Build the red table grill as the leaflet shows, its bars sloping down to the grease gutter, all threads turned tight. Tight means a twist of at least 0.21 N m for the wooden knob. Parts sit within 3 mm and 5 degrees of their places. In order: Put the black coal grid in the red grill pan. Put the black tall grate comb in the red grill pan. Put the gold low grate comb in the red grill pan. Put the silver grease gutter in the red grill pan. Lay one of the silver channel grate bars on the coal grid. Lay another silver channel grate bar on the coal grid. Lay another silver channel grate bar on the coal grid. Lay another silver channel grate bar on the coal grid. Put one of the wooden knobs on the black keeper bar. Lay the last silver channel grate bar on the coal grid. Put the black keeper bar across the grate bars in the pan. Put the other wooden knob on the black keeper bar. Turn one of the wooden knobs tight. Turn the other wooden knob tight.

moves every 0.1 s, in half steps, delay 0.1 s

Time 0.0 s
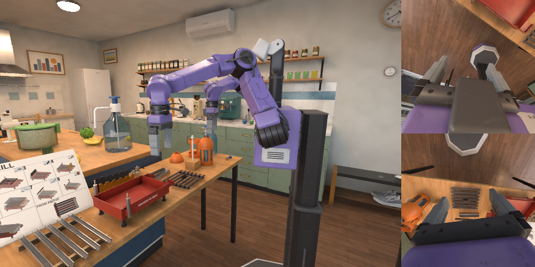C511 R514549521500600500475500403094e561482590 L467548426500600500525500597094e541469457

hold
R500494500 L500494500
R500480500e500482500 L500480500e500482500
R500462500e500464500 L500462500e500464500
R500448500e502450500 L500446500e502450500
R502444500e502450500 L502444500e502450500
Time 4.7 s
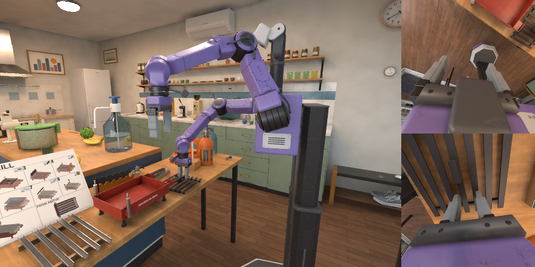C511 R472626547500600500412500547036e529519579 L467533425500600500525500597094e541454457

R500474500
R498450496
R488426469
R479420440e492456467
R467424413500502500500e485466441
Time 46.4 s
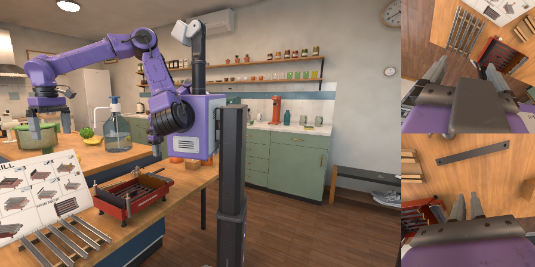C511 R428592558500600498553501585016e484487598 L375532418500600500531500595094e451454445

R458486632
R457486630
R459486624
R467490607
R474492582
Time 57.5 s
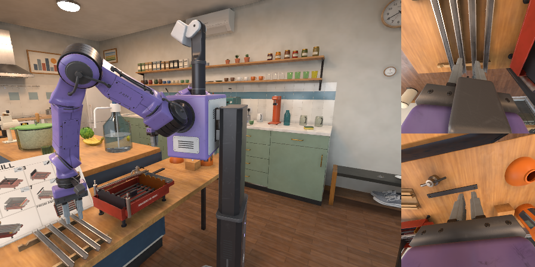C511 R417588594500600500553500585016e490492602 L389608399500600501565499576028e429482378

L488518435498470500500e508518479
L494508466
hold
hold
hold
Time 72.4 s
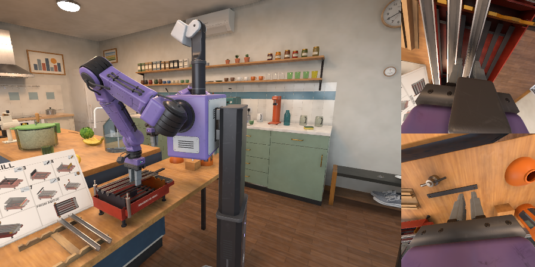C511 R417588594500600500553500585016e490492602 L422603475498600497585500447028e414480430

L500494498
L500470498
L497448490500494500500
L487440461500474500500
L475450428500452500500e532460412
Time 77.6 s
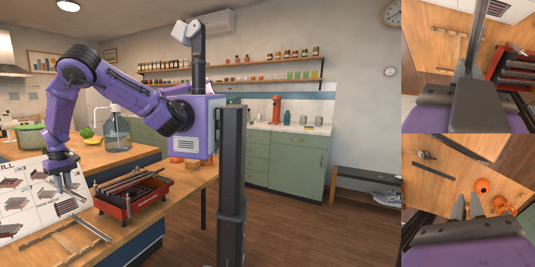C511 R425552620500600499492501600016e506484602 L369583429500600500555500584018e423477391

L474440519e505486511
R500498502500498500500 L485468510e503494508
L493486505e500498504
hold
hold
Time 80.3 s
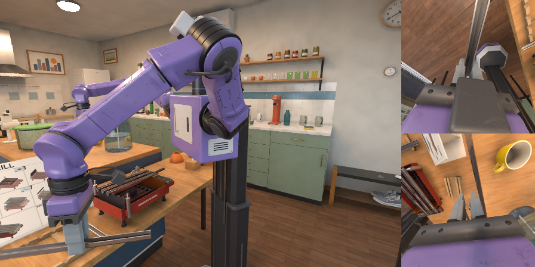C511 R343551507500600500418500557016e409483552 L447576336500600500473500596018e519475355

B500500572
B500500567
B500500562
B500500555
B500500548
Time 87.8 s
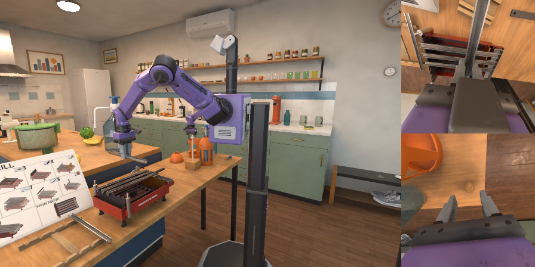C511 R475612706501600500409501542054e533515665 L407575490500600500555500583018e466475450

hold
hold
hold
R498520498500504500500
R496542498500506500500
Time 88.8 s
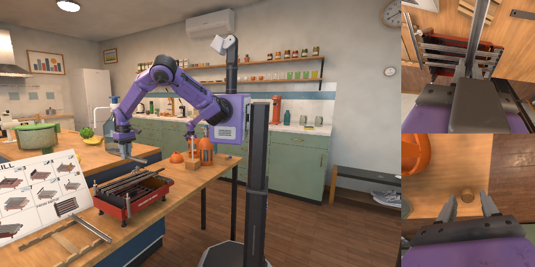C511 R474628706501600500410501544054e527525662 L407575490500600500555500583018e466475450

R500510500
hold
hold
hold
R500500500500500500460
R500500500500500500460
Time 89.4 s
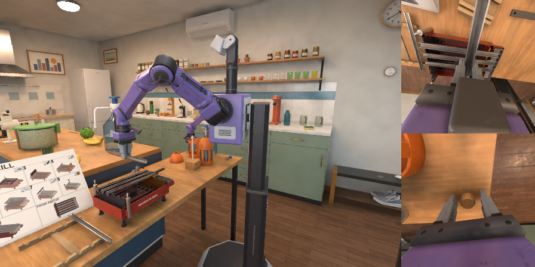C511 R474629706500600500410500544054e527526662 L408575490500600500555500583018e466475450

R500500500500500500460
R502500500500500500490
R502500500500500500490
R500500500500500500490
R500500500
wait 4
R500476500 L509504493500516500500
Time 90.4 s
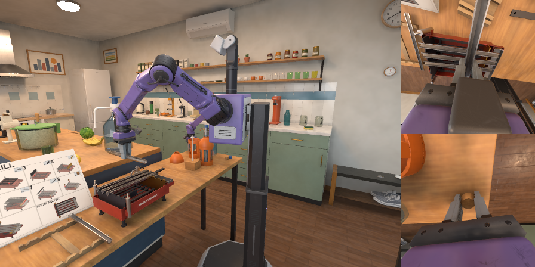C511 R474629706500600500410500544030e527526662 L408575490500600500555500583018e466475450

R500448500 L518512484500534500500
R500414500 L529520474498556500500
R502400498 L536526467498568500500
R502406498e527440509 L542528463498576500500e521532439
R502428498 L542530463498580500500
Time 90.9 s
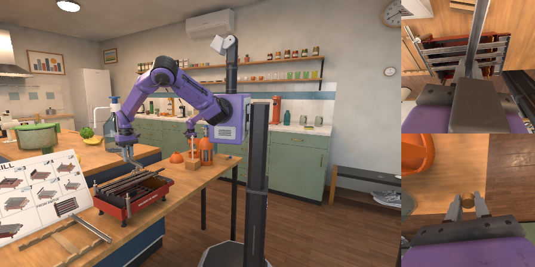C511 R474612706500600500410500544030e533514665 L414580485500600499586501552018e469479441

R500460500 L542530463498580500500
L542530465498580500500
L542530465498580500500e531544442
L542530465496580498500e533548442
L542530463496580498500e534550448
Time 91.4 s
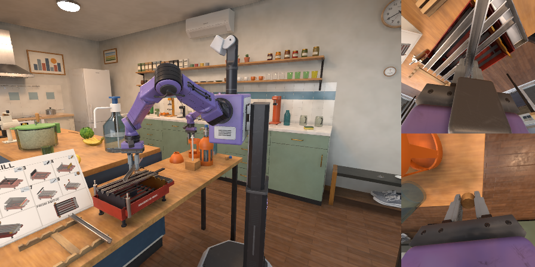C511 R474607706500600500410501544030e534511665 L423588476499600498599501488018e476489427

L540532465498576498500
L529536474498558498500
L520538483498538500500
L509526493498518500500
hold
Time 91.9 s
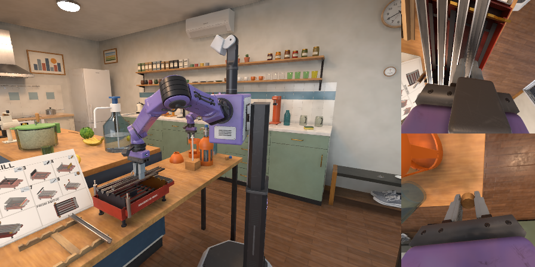C511 R474607706500600500410500544030e534511665 L430595470498600497586500449018e480497420

hold
L500498500500500500500
hold
L502500500
L500508500
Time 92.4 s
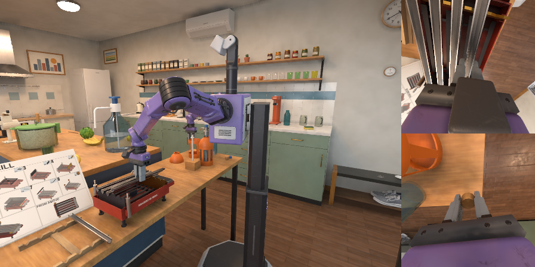C511 R474607706500600500410500544030e534511665 L430596470498600497585500448018e480497420

L500518500e494514499
L500526500500502500500
L500526500
L500524500
L500518500
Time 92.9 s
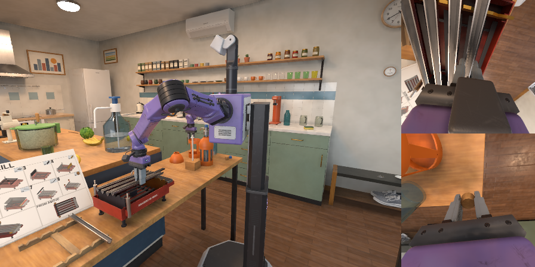C511 R474607706500600500410500544030e534511665 L430601470498600497585500447018e478500420

L500512500
hold
hold
hold
L502500500500500500510
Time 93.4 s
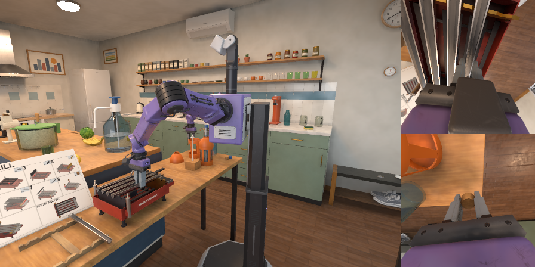C511 R474607706500600500410500544030e534511665 L430603470498600497585500447018e477501421

hold
hold
L500500500
L500484500
L498456500e519488492
L479438490500486500500e519480494
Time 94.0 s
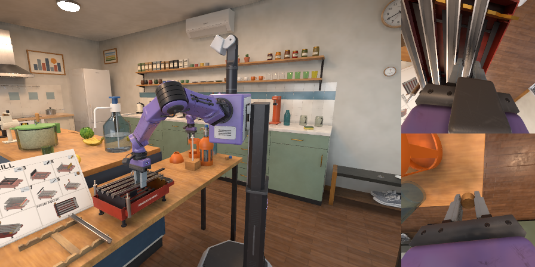C511 R474607706500600500410500544030e534511665 L430600470498600497585500447028e479500420

L444438473500462500500e503478506
L414458452502440500500
L400480440502428500500
L405496429502422502500
L418500419502420502500e474500519
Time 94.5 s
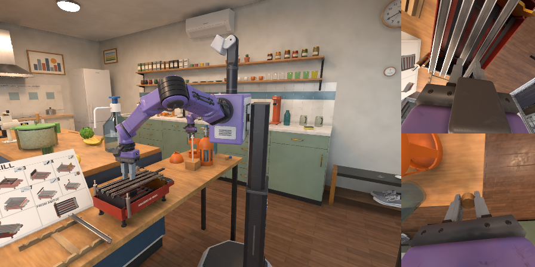C511 R474607706500600500410500544030e534511665 L412591460499600498599500489028e476495424

L435500411502418502500e485506510
L452498405502420502500e492508503
L469510397500420502500e498510498
L485528393500422500500e503518492
L499554391500426500500
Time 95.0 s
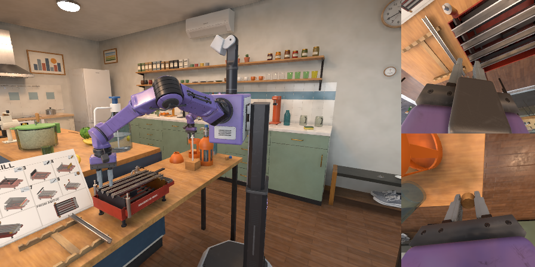C511 R474607706500600500410500544030e534511665 L401592440500600499588501547028e473498425

L512576396502432500500
L519584407500444500500
L519572427500456500500
L512548452498472502500
hold
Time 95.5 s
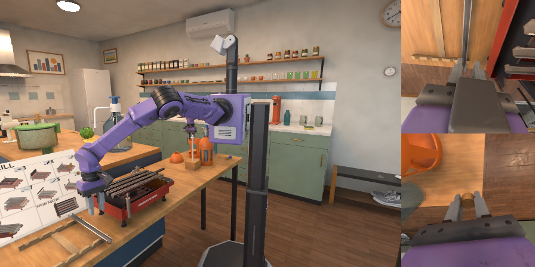C511 R474607706500600500410500544030e534511665 L404608419501600500557499582028e472506423

L501506494
L500500500500500500500
hold
L500500500
hold
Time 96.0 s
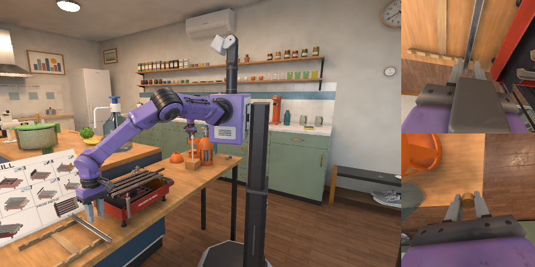C511 R474607706500600500410500544030e534511665 L404610417500600500554500584028e472507423

L493504505500502500503
L476512515
L455524528
L436538540
L435550544
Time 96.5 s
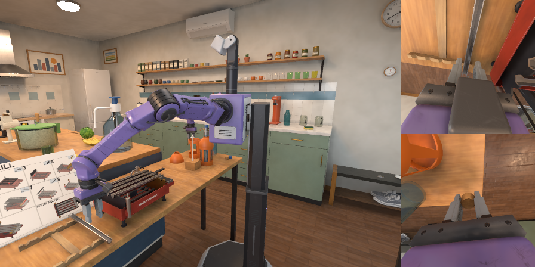C511 R474607706500600500410500544030e534511665 L397614421500600500554500584031e464510430

R500500500 L446560537
L467560524
L485554510
L496538502
L500520498
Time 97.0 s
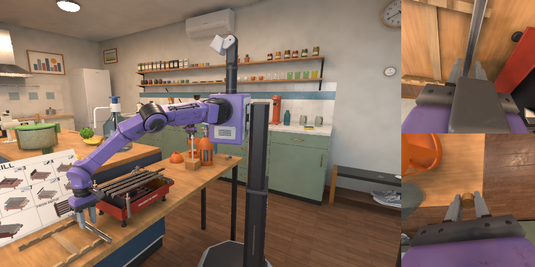C511 R474607706500600500410500544030e534511665 L390627427500600500555500584031e456522440

L500506500
L500500500
hold
hold
L500500500500500500470
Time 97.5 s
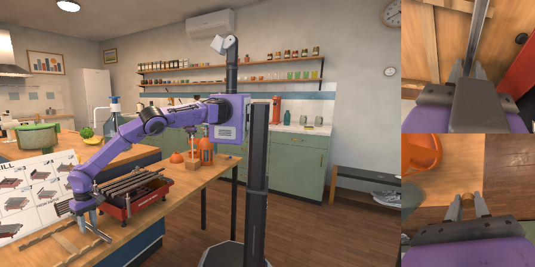C511 R474607706500600500410500544030e534511665 L390628427500600500555500584031e456523440

hold
L500500500
hold
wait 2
L500470500
L502438502500498500500
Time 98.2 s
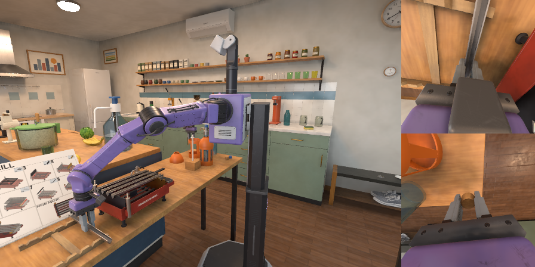C511 R474607706500600500410500544030e534511665 L390628427500600500555500584018e456522440

L511396511500488500500e532412462
L527374521500476500500e549398452
L540360531500466500500
L547364539500458500500
L556384546500448498500
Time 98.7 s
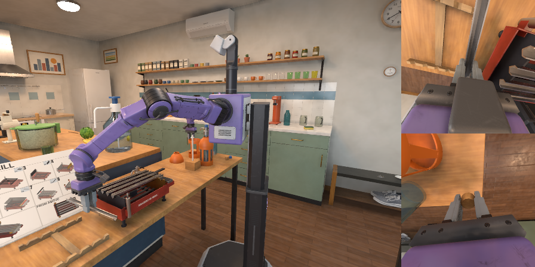C511 R474607706500600500410500544030e534511665 L394602431499600500540501591018e467499430

L565412553500438498500
L574454562500428498500
L583486567498422500500
L587506568498420500500e512426549
L587512568500420500500
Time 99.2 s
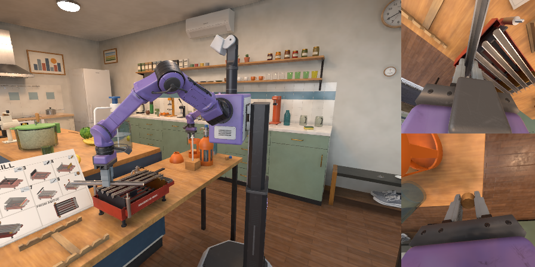C511 R474607706500600500410500544030e534511665 L410588444498600498487501599018e475478436

L585514568500418500500
L585514566500418502500
L583512567500420502500
L578514565500426502500
L563520551500442502500
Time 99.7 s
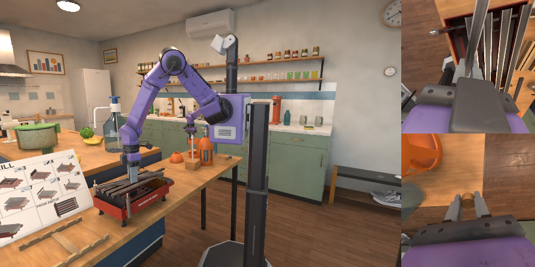C511 R474607706500600500410500544030e534511665 L432592461498600497425501566018e474464456

L542526533500462500500
L520522514502482500500
hold
hold
L500498500
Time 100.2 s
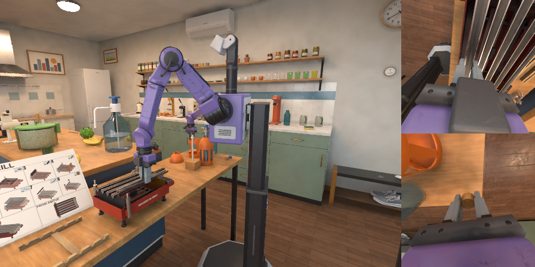C511 R474607706500600500410500544030e534511665 L437596465498600497415500552018e472464462

hold
hold
hold
hold
L500498500
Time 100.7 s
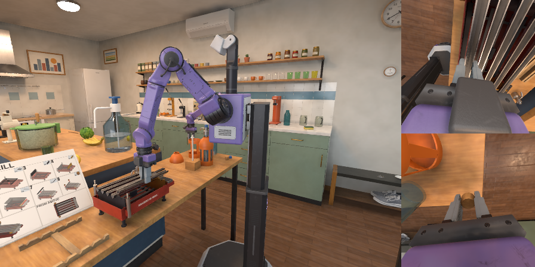C511 R474607706500600500410500544030e534511665 L437596466498600497415500553018e471464462

hold
L500498502
hold
hold
hold
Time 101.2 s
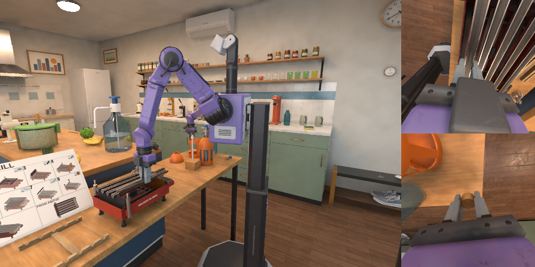C511 R474607706500600500410500544030e534511665 L437596466498600497415500553018e472464463

L500510498
L500520498
L500526500
L500526500
L502524500
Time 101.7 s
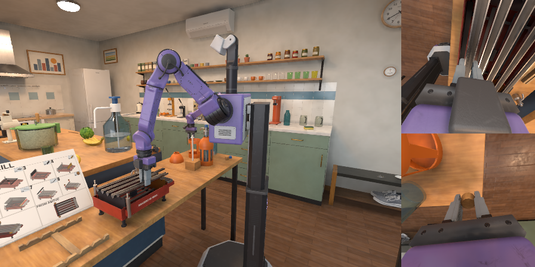C511 R474607706500600500410500544030e534511665 L437601466498600497415500553018e468467464

L502520500500500502500
L502512500
hold
hold
L500502500500500500510
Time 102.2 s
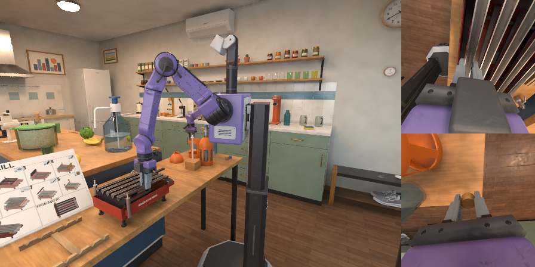C511 R474607706500600500410500544030e534511665 L437603466498600497415499553018e466469464

hold
hold
hold
L500494500
L500472500e523482489
L498448504500504500500e542466485
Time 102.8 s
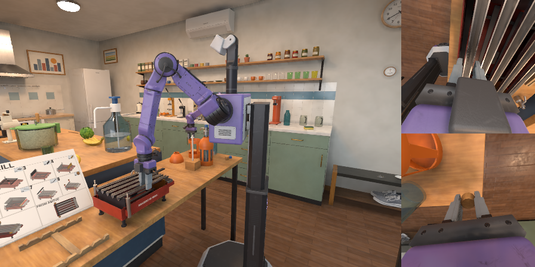C511 R474607706500600500410500544030e534511665 L437602466498600497415499553028e467468464

L491438525500526498500e545464487
L486446548498550498500e532476494
L476468567498568498500e508494501
L473490576500574498500
L471502578500576496500
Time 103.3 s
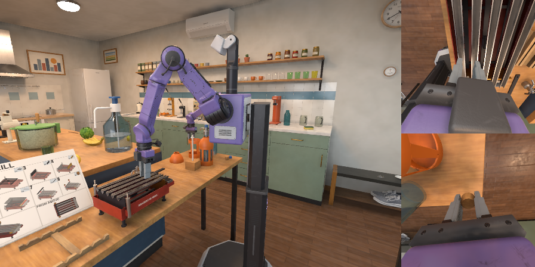C511 R474607706500600500410500544030e534511665 L434592475497600497437501577028e472464462

L473504576500576496500
L475504576500578498500
L475504578500578498500e470530500
L475504578500576498500
L473504578502576498500
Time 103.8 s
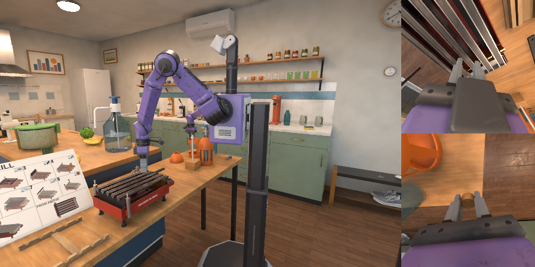C511 R474607706500600500410500544030e534511665 L427593495498600497501503600028e465470464

L473504576502576498500
L473504576502578498500
L475506576500578498500
L475510578500578498500e464546518
L473514578500576500500e462550523
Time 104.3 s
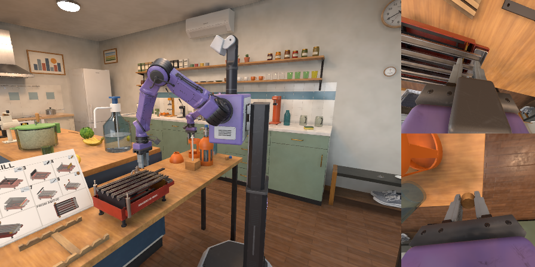C511 R474607706500600500410500544030e534511665 L421594513499600498560502580028e457479468

L473520578502576500500
L473524576502576500500
L475528576502578498500
L475530578502578500500
L475534578502578500500
